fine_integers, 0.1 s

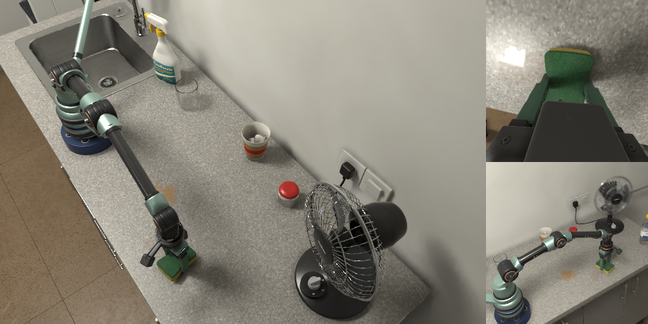R 400 -415 20, -1 2 -100, 84 -54 -2, 52. Camera 633 -862 1081, -7 60 -79, 99 14 1
40015,-41486,1993,-27394,-14955,88,5222

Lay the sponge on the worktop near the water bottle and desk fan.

40126,-41573,2093,-27394,-14955,88,5062
